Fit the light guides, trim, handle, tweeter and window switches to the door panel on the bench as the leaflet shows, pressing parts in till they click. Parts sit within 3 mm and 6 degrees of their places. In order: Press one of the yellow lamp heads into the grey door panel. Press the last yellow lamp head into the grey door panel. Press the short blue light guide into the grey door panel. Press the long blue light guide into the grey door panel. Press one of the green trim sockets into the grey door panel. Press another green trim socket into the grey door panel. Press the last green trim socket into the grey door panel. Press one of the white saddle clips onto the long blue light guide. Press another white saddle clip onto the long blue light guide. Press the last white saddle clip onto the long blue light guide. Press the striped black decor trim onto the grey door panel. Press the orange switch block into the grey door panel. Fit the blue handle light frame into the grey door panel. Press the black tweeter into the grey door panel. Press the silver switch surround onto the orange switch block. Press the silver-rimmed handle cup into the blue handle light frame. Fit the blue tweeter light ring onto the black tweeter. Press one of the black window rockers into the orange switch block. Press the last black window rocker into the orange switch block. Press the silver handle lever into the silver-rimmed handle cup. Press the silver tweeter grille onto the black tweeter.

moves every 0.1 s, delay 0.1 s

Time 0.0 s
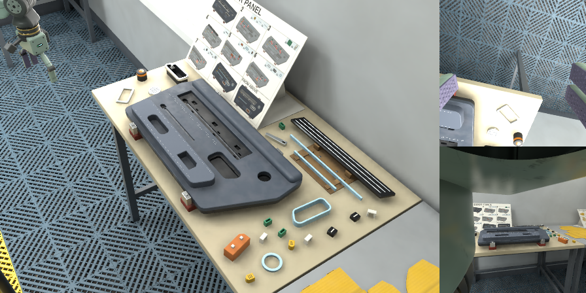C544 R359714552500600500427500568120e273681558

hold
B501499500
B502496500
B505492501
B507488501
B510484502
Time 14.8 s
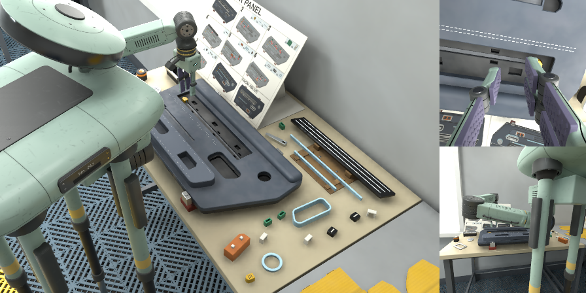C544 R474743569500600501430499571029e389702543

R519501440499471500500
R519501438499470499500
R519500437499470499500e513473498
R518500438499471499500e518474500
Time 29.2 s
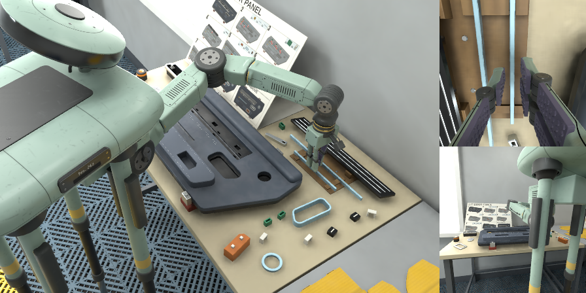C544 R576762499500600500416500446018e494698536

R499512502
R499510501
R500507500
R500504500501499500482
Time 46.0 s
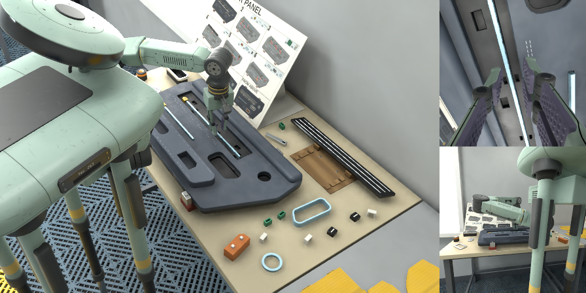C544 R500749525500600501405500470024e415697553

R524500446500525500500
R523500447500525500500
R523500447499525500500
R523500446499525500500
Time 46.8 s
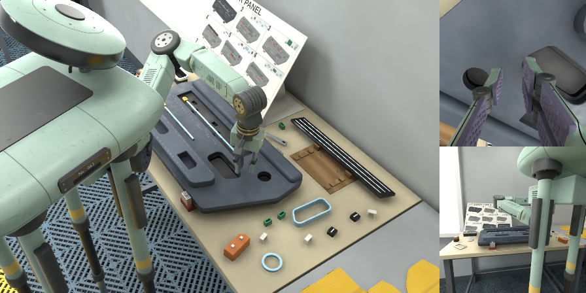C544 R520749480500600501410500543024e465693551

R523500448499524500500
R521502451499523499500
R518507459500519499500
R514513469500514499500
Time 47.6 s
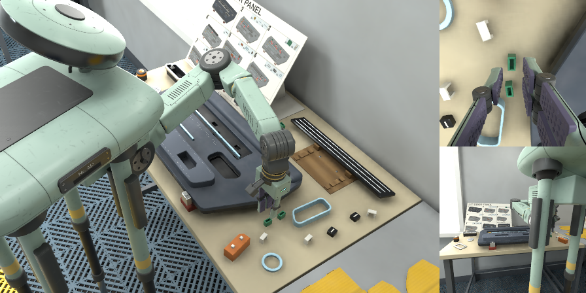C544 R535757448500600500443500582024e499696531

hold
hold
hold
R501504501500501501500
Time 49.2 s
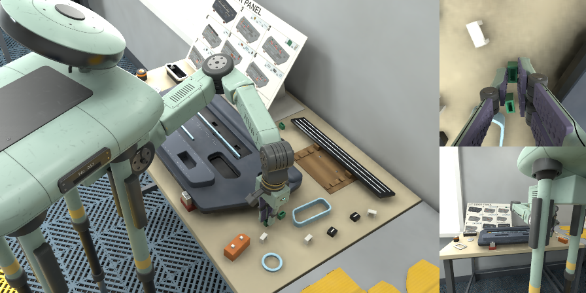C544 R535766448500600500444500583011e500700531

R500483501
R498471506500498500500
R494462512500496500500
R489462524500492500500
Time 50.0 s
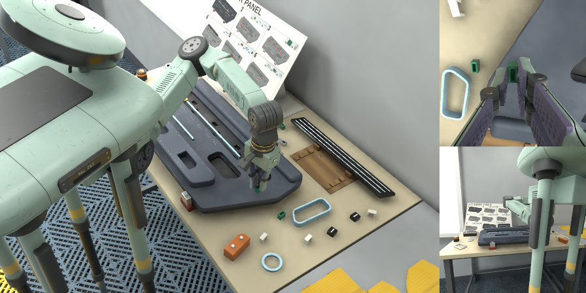C544 R527746466500600500428501569011e484692541

R474500560500479501500
R474500560501479501500
R474501560501479501500
R474501559501480501500
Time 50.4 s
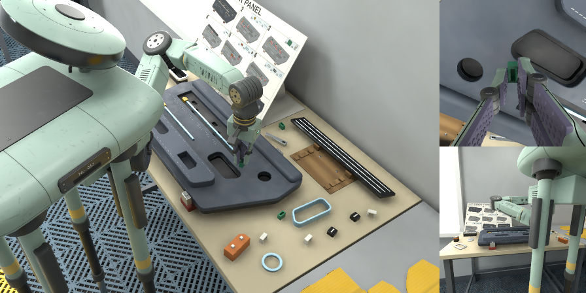C544 R516746491500600499410501544011e456695554

R474501559500480500500
R474501561500480500500
R474501560501480501500
R474501560501479501500e445494488
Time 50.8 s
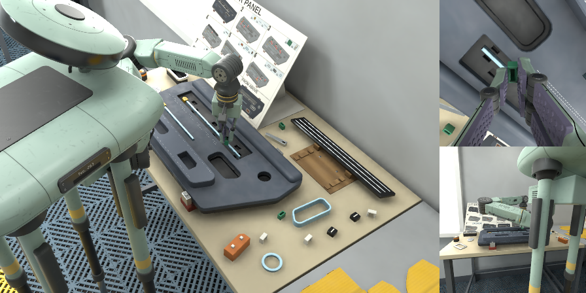C544 R504746516501600499401501516011e427700556

R474501559501480501500e449487484
R474500561501479500500
R474500561501479500500
R474500561501479500500
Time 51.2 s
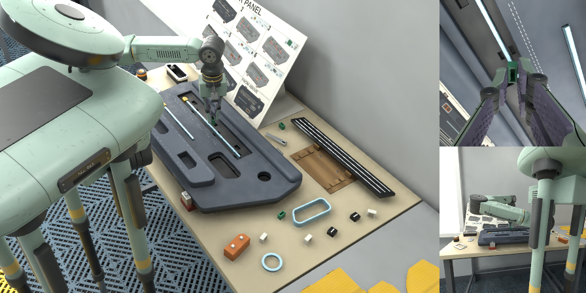C544 R493746541500600499401500486011e406699551

R474500559501480501500
R475501556501481501500
R478501553501482500500
R483502542501486500500
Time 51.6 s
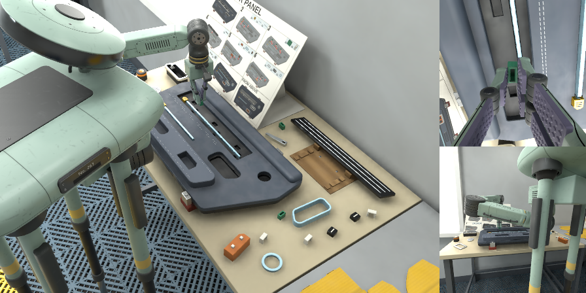C544 R482746565500600499409500458011e396700547

R487505531501490500500
R492512518501494500500
R497518508
R500518502
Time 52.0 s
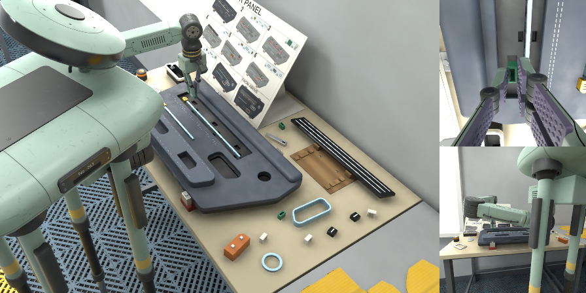C544 R477749577500600500416500446011e393702546

R501513500
R500506500
R500502499
hold
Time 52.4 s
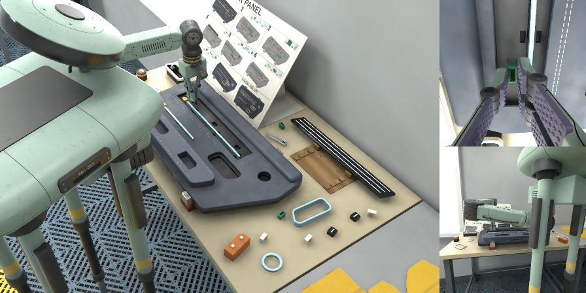C544 R477754577500600500416500447011e393705546

hold
R500502501
R500504501499500501500
R500506500
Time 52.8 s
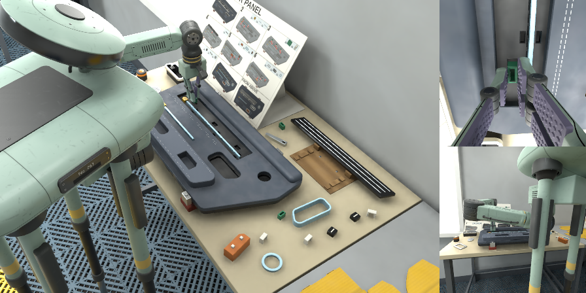C544 R477755577500600500416500447011e393705546

R500506500
R500506500
R500505500
R500503500
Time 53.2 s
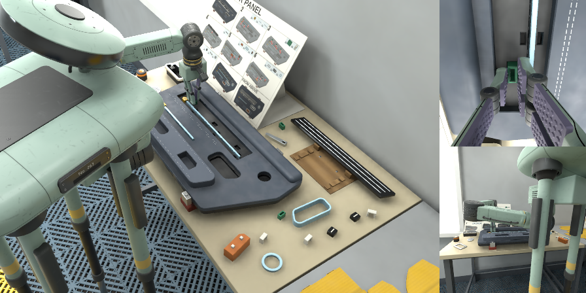C544 R477757577500600499415499447011e393706546

R500501500500499500510
R500501500500499500505
R500501500500500500500
hold
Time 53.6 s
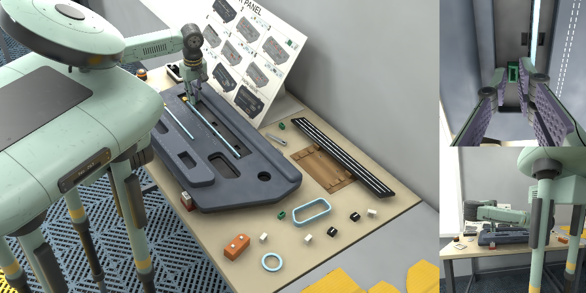C544 R477757577500600500416499446016e393706546

hold
R499499500
R499496500
R500496500
R501498499
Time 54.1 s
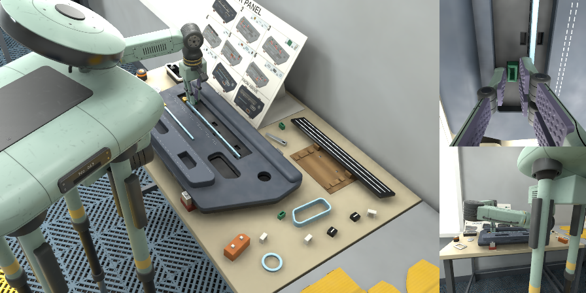C544 R477757577499600499416499446017e393706546

hold
hold
R500499500500500500484
hold
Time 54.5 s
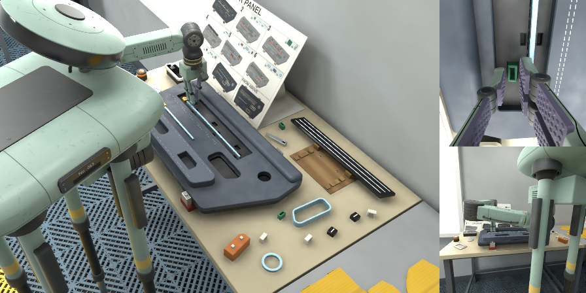C544 R477756577499600499416499446017e393705546

hold
hold
hold
hold
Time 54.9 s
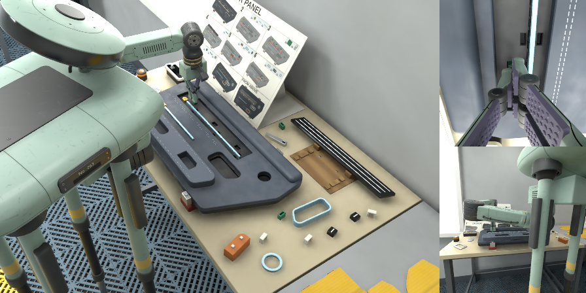C544 R477756577499600499416499446000e393705546

R500501500
R500505500
R500509500
R500511500
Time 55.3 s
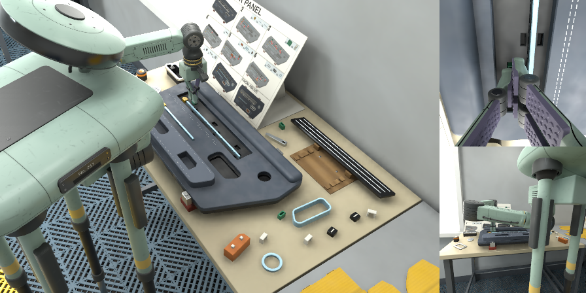C544 R477757577500600499416499446000e393706546

R500513500
R500513500
R500512501
R500507501
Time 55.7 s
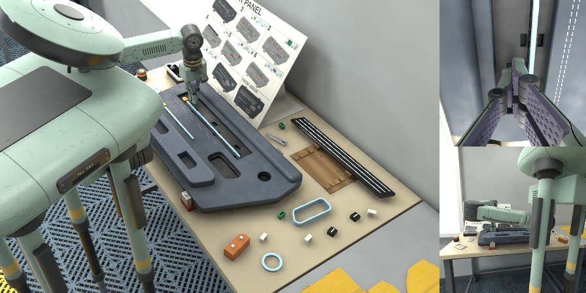C544 R477757577500600500416500446000e393706546

R500502500
R500501500
hold
hold
R500493501
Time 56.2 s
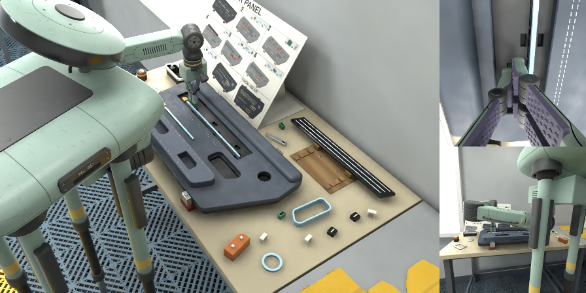C544 R477757577500600500416499446000e393706546

R500484500500500500515
R503474498
R507470495
R515479489501500500500
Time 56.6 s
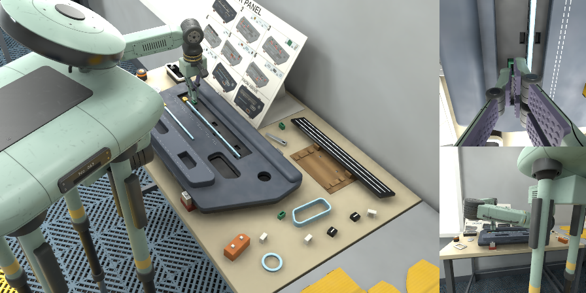C544 R478751577500600500416500446006e394703546

R524490482501501501500
R535497475501501501500
R543499470502501501500
R547501468502501501500
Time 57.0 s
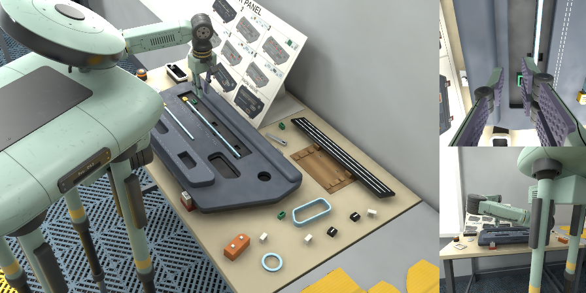C544 R488745569499600501415499447021e402698549

R551501467502501501500
R551500469502501501500
R552500471502501501500
R554500473502501501500
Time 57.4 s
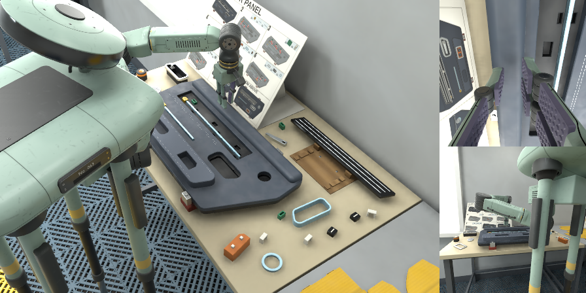C544 R509745556497600504415499448021e421693554

R555501477502501500500
R558501481502502500500
R558504487
R556512497502501500500
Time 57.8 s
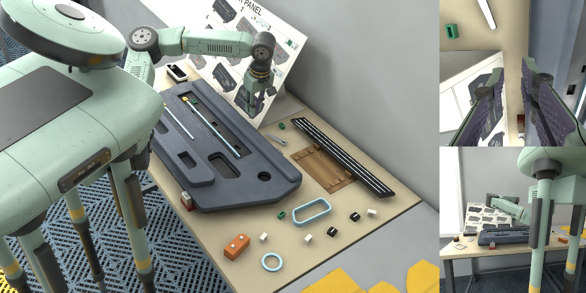C544 R533745546495600507414499450021e447691554

R552521506502501500500
R539528513502501500500
R526530515
R513524511
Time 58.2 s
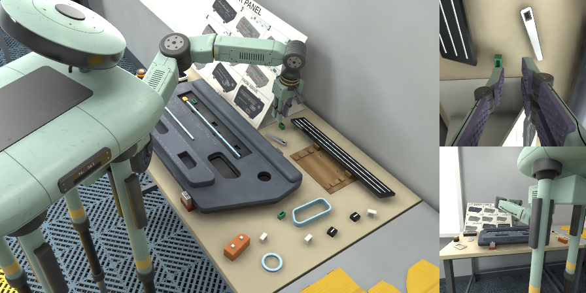C544 R554753547493599509413499451021e468695550

R505516507
hold
R499502502
hold
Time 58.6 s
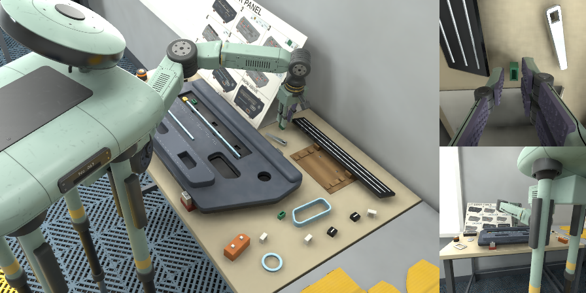C544 R558760550494599510413499451021e471699550

hold
R498504503
R496508505501501500500
R496511504
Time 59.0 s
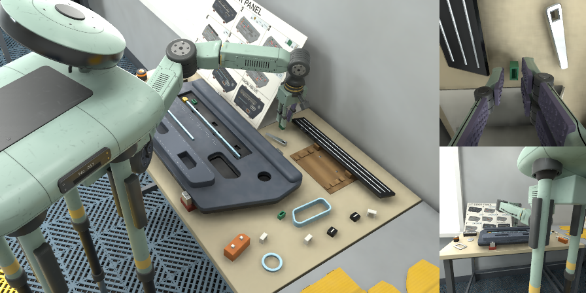C544 R557761551494599510413500451021e471700550

R498511502
R499509501
R499506501
hold
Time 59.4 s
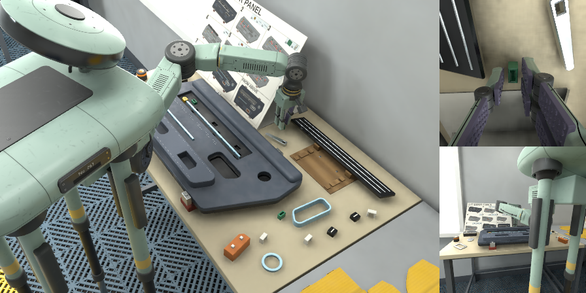C544 R556765552494599511413500452021e470702551

hold
R500500500500500500479
hold
hold
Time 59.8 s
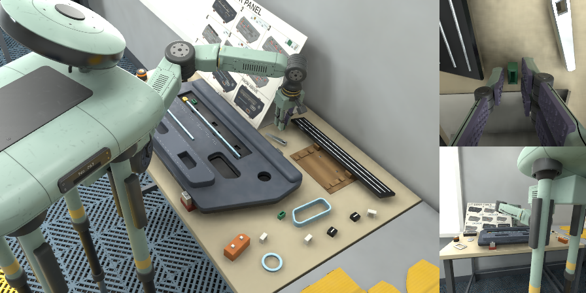C544 R556766552494599511413500452019e470702551

hold
hold
hold
R500499500
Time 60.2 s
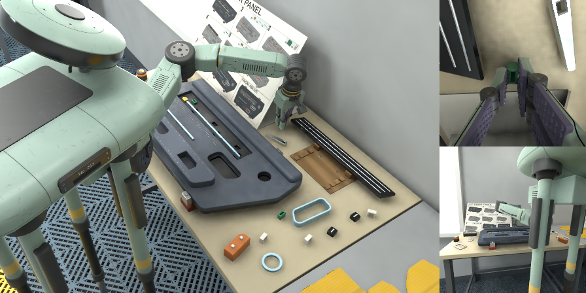C544 R556766552494599511413500452012e470702551

R501496499
R501492498
R503487495
R504483494
